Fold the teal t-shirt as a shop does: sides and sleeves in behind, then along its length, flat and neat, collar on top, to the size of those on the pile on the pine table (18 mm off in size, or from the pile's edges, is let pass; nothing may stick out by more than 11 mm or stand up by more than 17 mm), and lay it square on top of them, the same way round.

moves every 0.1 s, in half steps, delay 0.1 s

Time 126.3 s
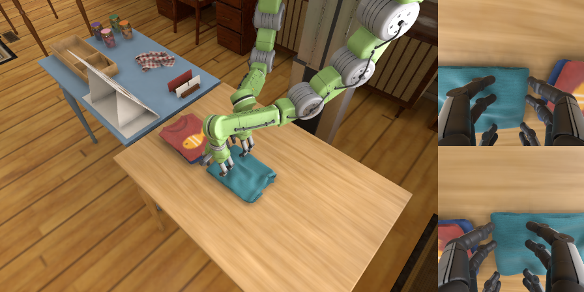C551 R503728435494600496574502433052t519466646i518534647m482533647r482466647e532674510 L482728413497599510426491567052t518534647i518465646m482466646r482534646e558660430

R504498498 L507498497 B500498500
R506500494500498500500 L508498495
R507500493 L509500494500498500500 B500500498
R506498494500498500500 L507500493 B500501496
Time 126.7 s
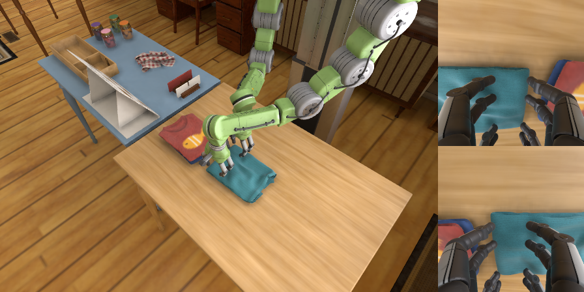C551 R503728435494600496574502433052t519466646i518534647m482533647r482466647e531674510 L482727413497599510426491567052t518534647i518465646m482466646r482534646e558660430

R506498494 L507498493500498500500 B500500494
R507498493500498500500 L510498492500498500500 B500500493
R509500494498496499500 L511498490498496499500 B500500492
R510500492498494499500 L512498488500496500500 B500500490
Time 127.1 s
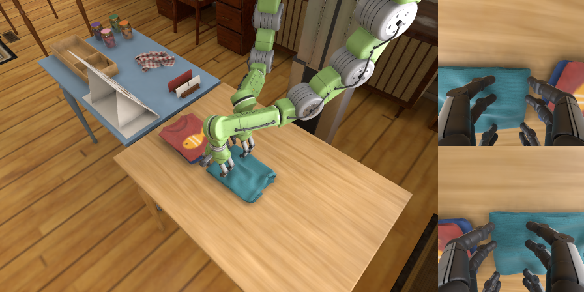C551 R503728434494600496574502433052t519466646i518534647m482533647r482466647e531674510 L483728412497599510426491567052t518534647i518465646m482466646r482534646e558661430

R512498488500494500500 L515498486500496500500 B500500489
R513498487500496500500 L517500482500494500500 B500500487
R514498485500496500500 L518500481500494500500 B500500486
R513500485500494500500 L518498480500494500500 B500500484
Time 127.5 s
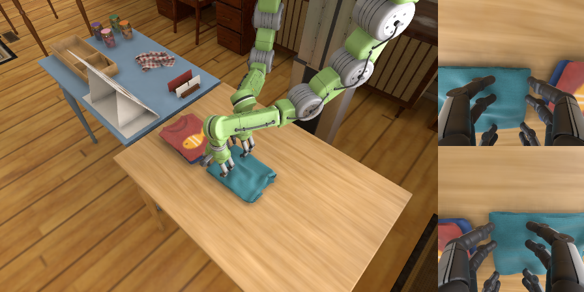C551 R503728434494600495574501433052t519466646i518534647m482533647r482466647e531674510 L483728412497599510426491566052t518534647i518465646m482466646r482534646e558662430

R516498484500492500500 L522498478500494500500 B500500483
R518498483500492500500 L524500477500492500500 B500500482
R517498480500492500500 L524498476498492499500 B500500481
R517500479500492500500 L526498475498492499500 B500500480
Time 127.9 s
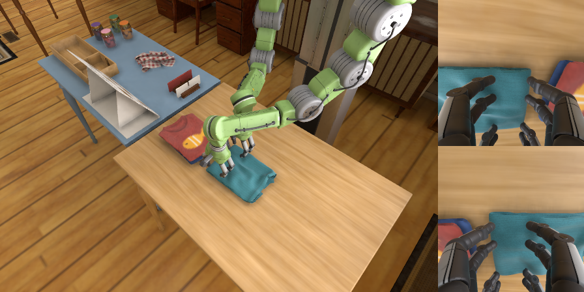C551 R504728434494600496574502433052t519466646i518534647m482533647r482466647e531674510 L483727412497599510425491566052t518534647i518465646m482466646r482534646e558663430

R519500480500492500500 L527500473500492500500 B500500479
R521498479498492499500 L527500471500492500500 B500500478
R521498477498492499500 L527498470500490500500 B500500477
R521500476500490500500 L528500471500490500500 B500500477
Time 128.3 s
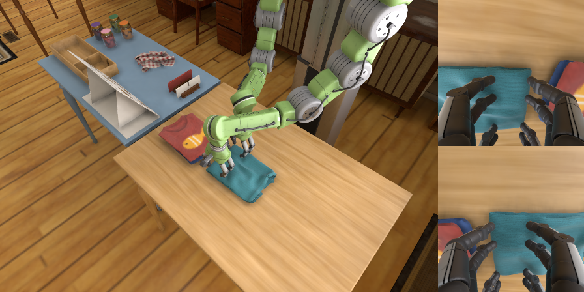C551 R503728434494600496574501433052t519466646i518534647m482533647r482466647e532674510 L483727412497599510426491566052t518534647i518465646m482466646r482534646e558664430

R521500476500490500500 L530500469500490500500 B500500476
R522498476500490500500 L531500469500490500500 B500500476
R522498474500490500500 L529498468498490499500 B500500475
R522498474498490499500 L530498468498492499500 B500500475
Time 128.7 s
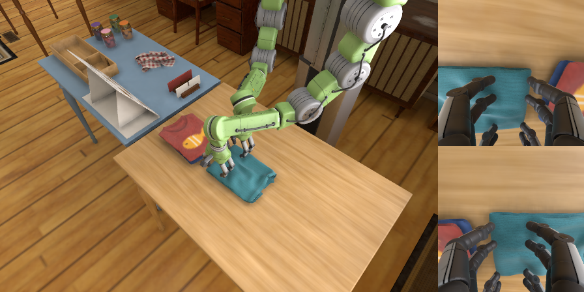C551 R504728434494600496574502433052t519466646i518534647m482533647r482466647e533673509 L483728412496599510425491566052t518534647i518465646m482466646r482534646e558666430

R523500476498490499500 L530498468500490500500 B500500475
R522498475500490500500 L531500468501490498500 B500500475
R522498475500490500500 L530498467500490500500 B500500475
R521498475498490499500 L529498468500490500500 B500500475
